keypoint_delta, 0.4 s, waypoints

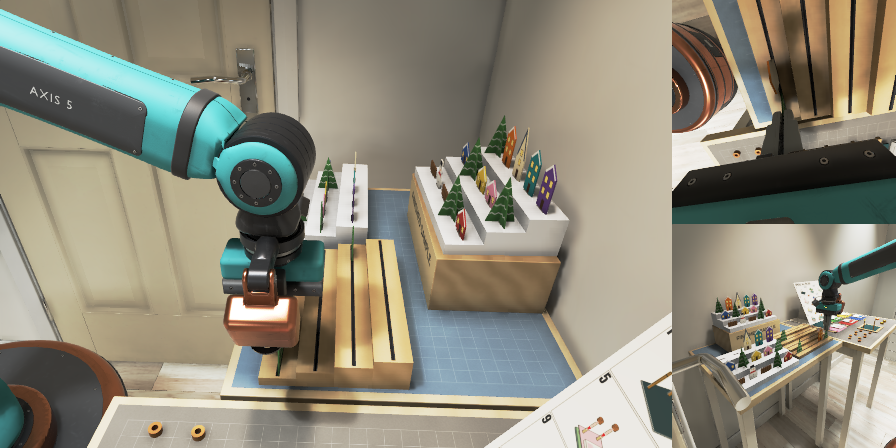R -63 404 402, 0 100 0, 100 0 -2, 3. Camera 475, 1 53 85, 100 -2 0

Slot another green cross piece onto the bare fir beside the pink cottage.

R500484500505500500496500500
